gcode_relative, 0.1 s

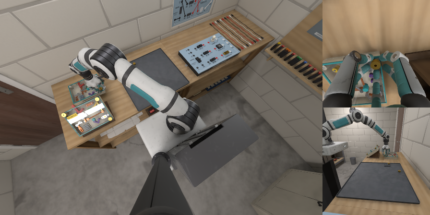R 642 349 61, 0 0 -100, -44 90 0, 34, tips 0 -25 147, 24 -8 147, 15 20 146, -15 21 147, -24 -7 147. Base. Camera -9 161 824, 31 -19 -93, -51 -86 0

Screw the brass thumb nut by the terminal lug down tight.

G91 G1 X0.0 Y0.0 Z0.0 A0.0 B0.0 C11.3 S34.4
M100 (ring) 0.8 -1.6 -0.5
M100 (little) 1.0 0.1 0.0
